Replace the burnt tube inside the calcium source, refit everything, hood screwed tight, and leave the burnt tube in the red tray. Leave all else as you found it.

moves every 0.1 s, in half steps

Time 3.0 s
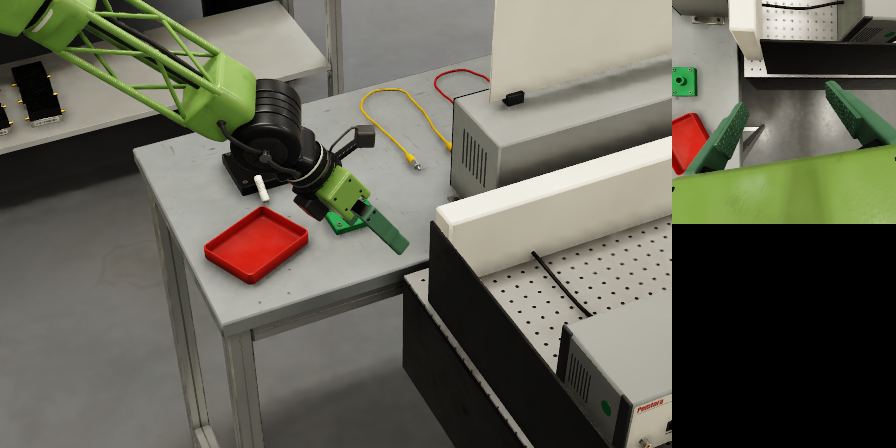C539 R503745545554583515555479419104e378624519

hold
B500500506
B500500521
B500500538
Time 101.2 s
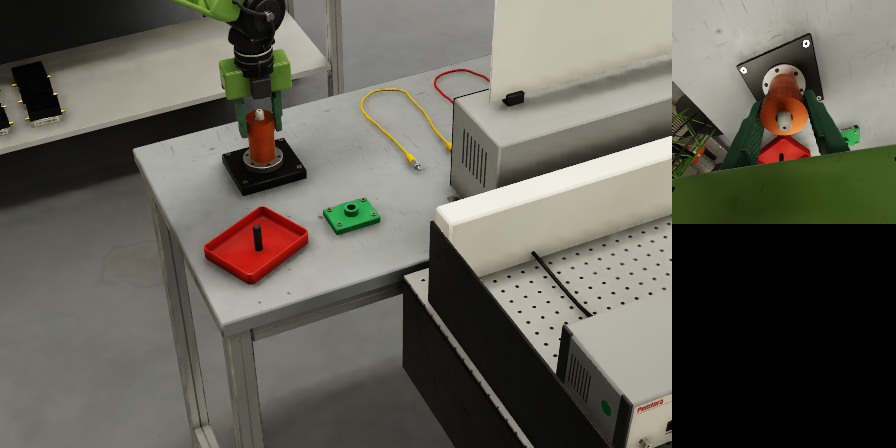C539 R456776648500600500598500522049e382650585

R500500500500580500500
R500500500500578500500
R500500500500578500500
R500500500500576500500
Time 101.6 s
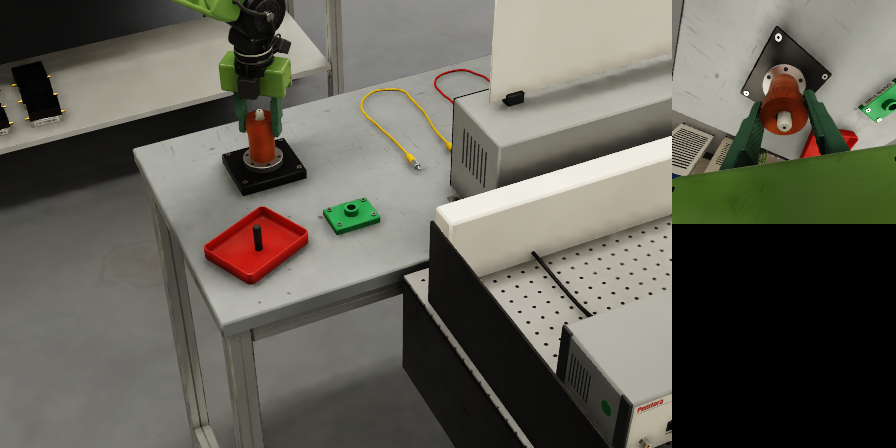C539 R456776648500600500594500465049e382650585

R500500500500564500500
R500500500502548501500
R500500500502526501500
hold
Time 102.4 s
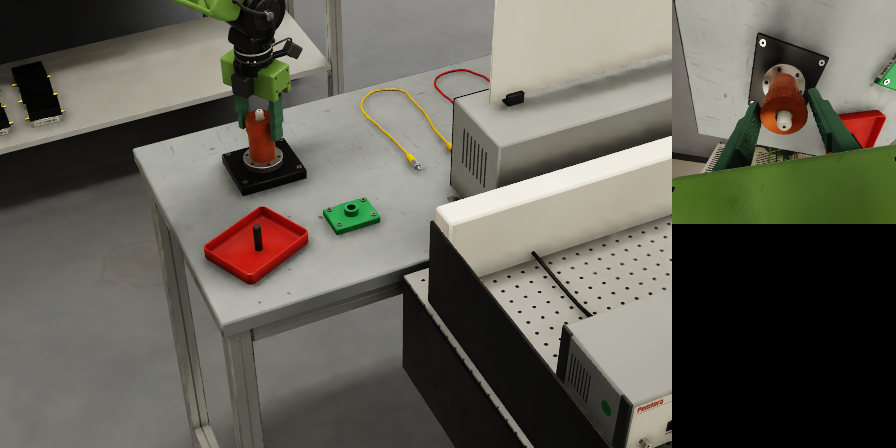C539 R456776648500600500582500443059e382650585

R500502500502460501500
R500500500500442500500
R500500500500430500500
R500500500500424500500
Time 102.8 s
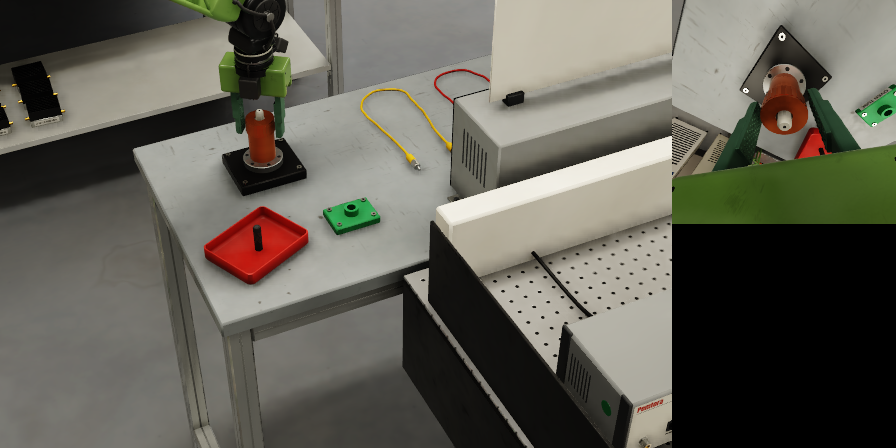C539 R456776648500600500599500484060e382650585

R500500500500422500500
R499500502500422500500
R500500500500422500500
R500500500500422500500
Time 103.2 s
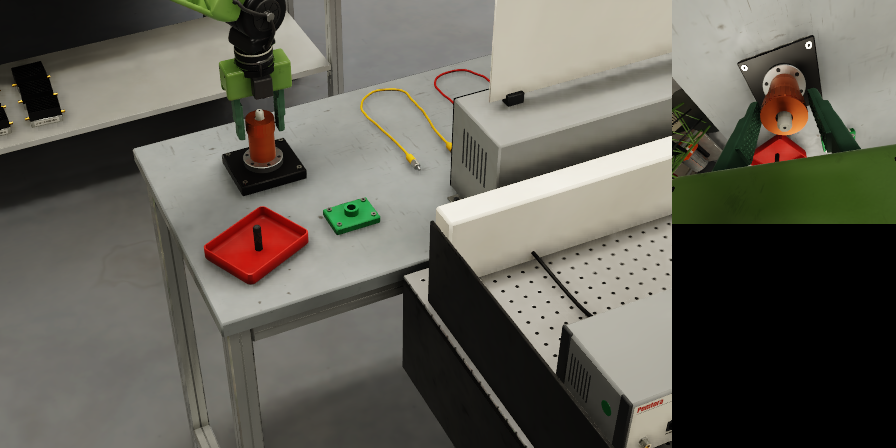C539 R456776648500600500594500534060e382650585

R500500500500422500500
R500500500500422500500
R500500500500422500500
R500500500500422500500
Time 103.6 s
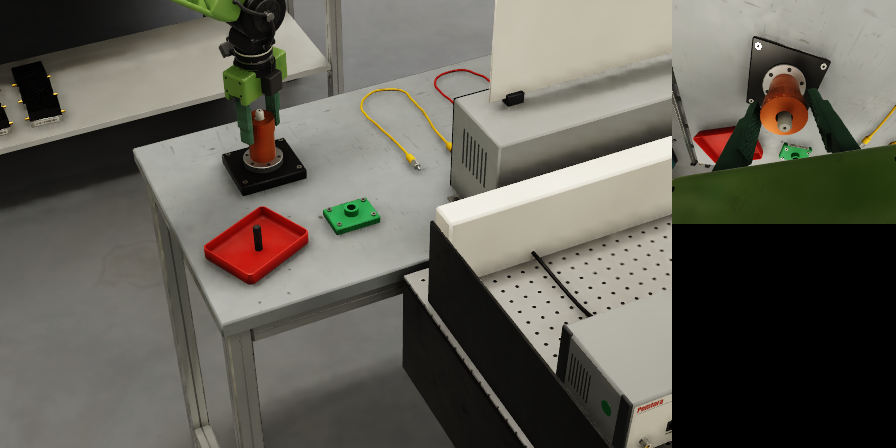C539 R456776648500600500560500580060e382650585

R500500500500422500500
R500500500500422500500
R500500500500422500500
R500500500500422500500
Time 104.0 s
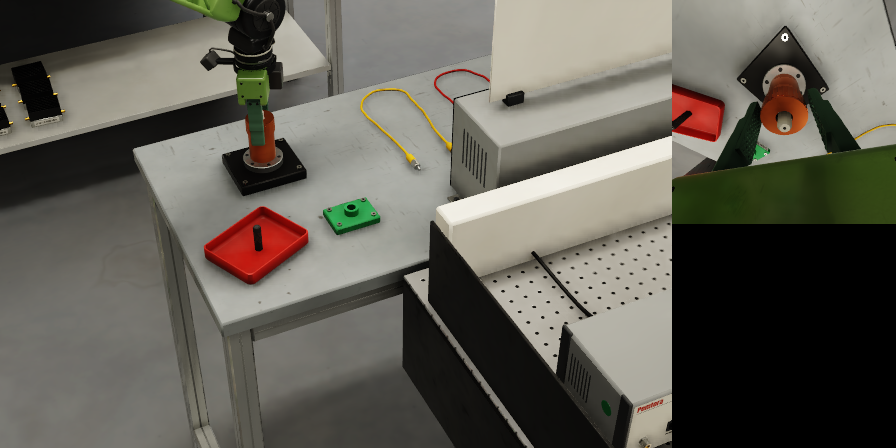C539 R456776648500600500506500600060e382650585

R500500500500422500500
R500500500500422500500
R500500500500422500500
R500500500500422500500
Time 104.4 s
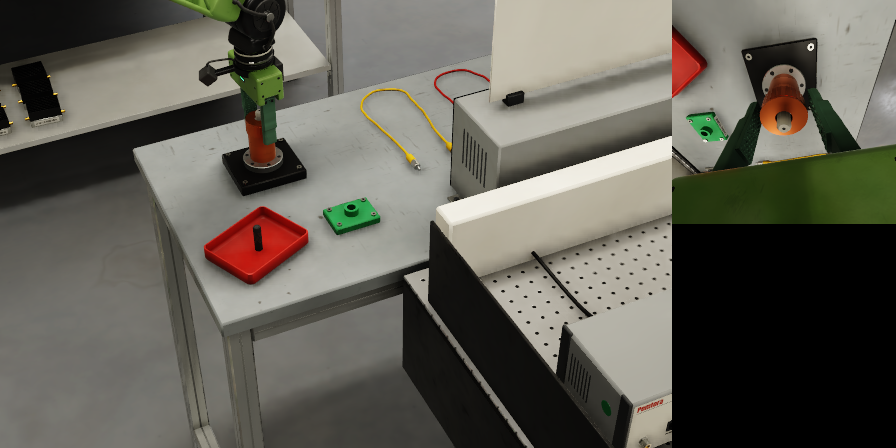C539 R456776648500600500450500587060e382650585

R500498500500422500500
R500500500500422500500
R500500500500422500500
R500500500500422500500
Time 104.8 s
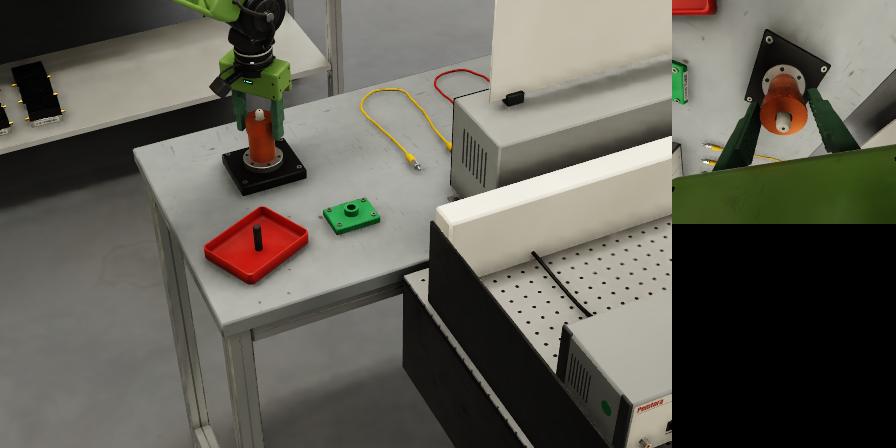C539 R456776648500600500411500546060e382650585

R500500500500422500500
R500500500500422500500
R500500500500424500500
R500500500500424500500
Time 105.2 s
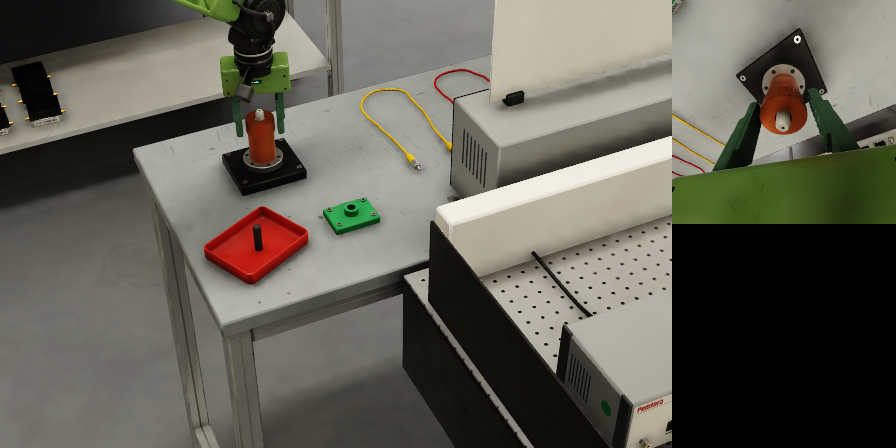C539 R456776648500600500401500483060e382650585

R500500500500422500500
R500500500500422500500
R500500500500422500500
R500500500500422500500
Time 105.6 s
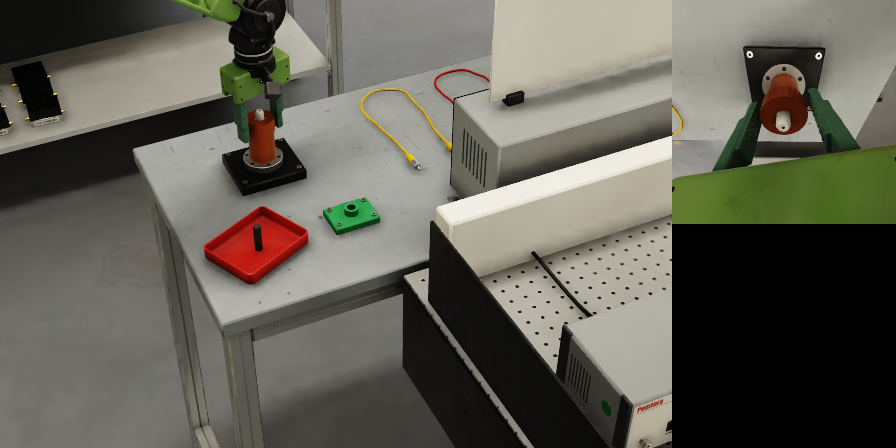C539 R456776648500600500427500432060e382650585

R500500500500424500500
R500500500500438500500
R500500500500454500480
hold
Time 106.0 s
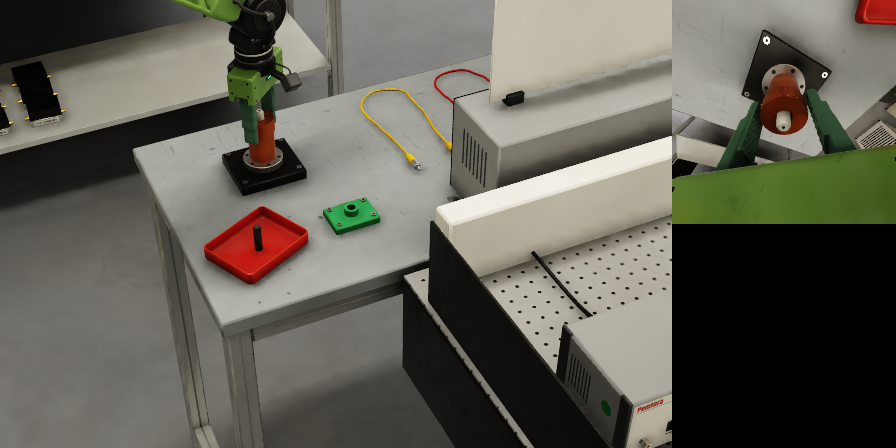C539 R456776648500600500460500408050e382650585

R500500500500502500500
R500500500500524500500
R500500500500540500500
R500502500500558500500
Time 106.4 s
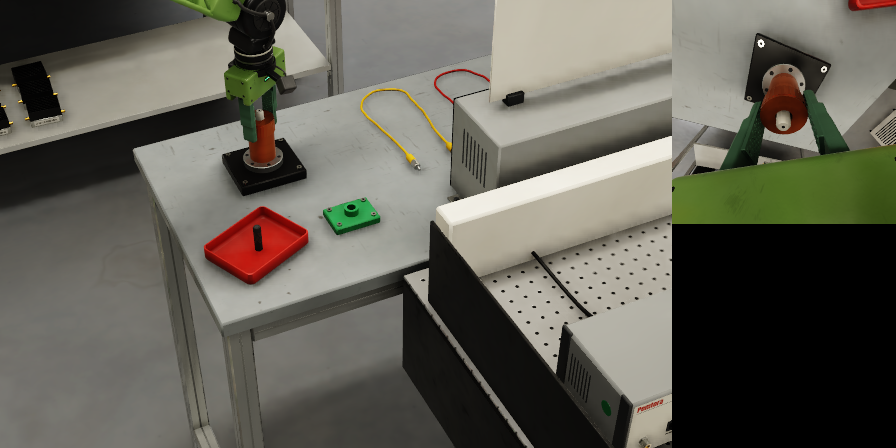C539 R456776648500600500442500418049e382650585

R500500500500572500500
R500500500500578500500
R500500500500578500500
R500500500500578500500
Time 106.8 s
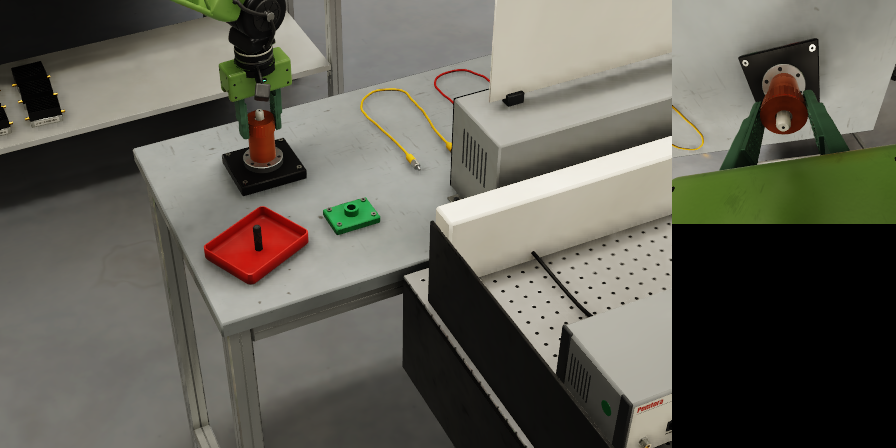C539 R456776648500600500410500456049e382650585

R500500500500578500500
R500500500500578500500
R498500499500578500500
R498500499500578500500
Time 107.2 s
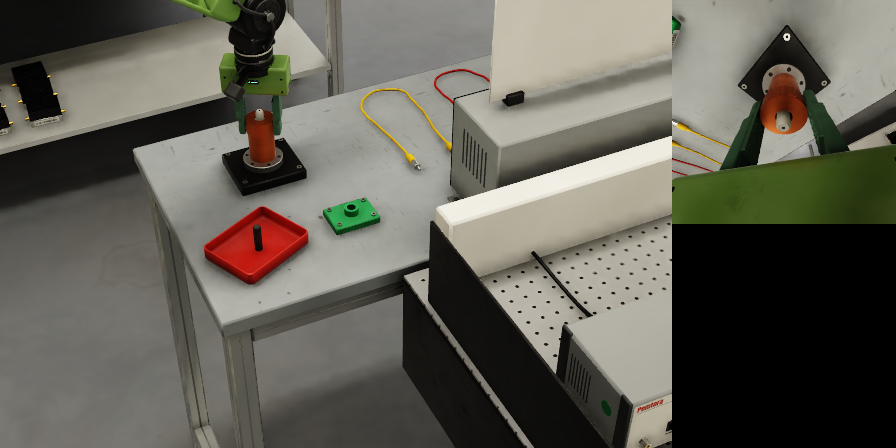C539 R456776648500600500402500519049e382650585

R498500499500578500500
R498500499500580500500
R498500499500580500500
R498500499500578500500
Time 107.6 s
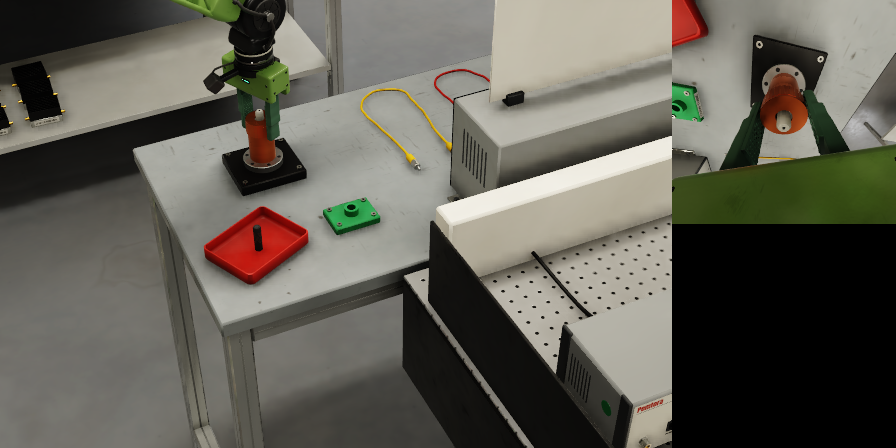C539 R456776648500600500429500570049e382650585

R498500499500578500500
R498500499500578500500
R498500499499578502500
R498500499499578502500
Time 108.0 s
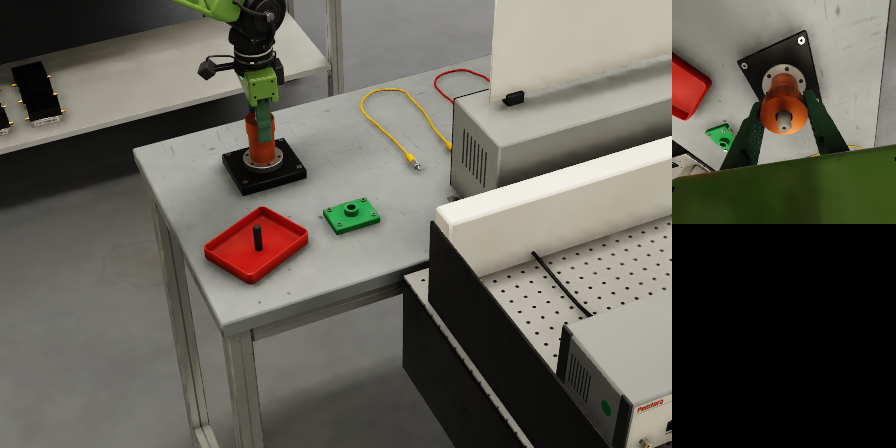C539 R456776648500600500479500598049e382650585

R498500499500578500500
R498500499500578500500
R498500499500578500500
R498500499500578500500
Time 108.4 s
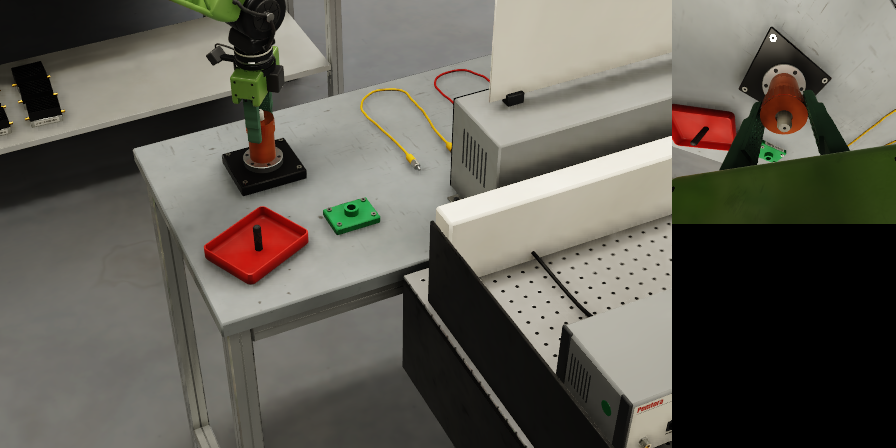C539 R456776648500600500535500594049e382650585

R498500499500576500500
R498500499500564500500
R500500500500546500500
R500500500500526500500
